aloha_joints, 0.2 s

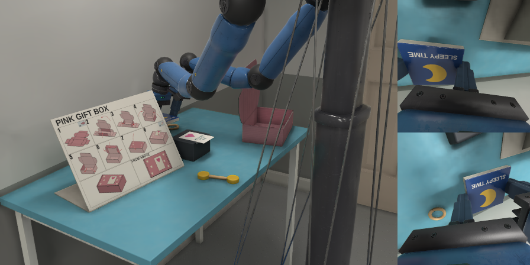R joints -9 29 73 15 -89 11, 634 -68 115, 16 29 -94, -1 96 29, 0. L joints -22 36 61 -13 -92 20, 636 43 113, 16 18 -97, 1 98 19, 0. Torso joints 717. Base. Camera -627 1177 697, 63 -69 -35, -75 -66 -2
[-0.389, 0.626, 1.067, -0.230, -1.610, 0.341, 0.00, -0.160, 0.500, 1.268, 0.260, -1.558, 0.200, 0.00, 0.717, 0.000, 0.000, 0.000]

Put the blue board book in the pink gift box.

[-0.398, 0.599, 1.123, -0.220, -1.634, 0.346, 0.01, -0.166, 0.473, 1.315, 0.277, -1.573, 0.208, 0.00, 0.717, 0.000, 0.000, 0.000]
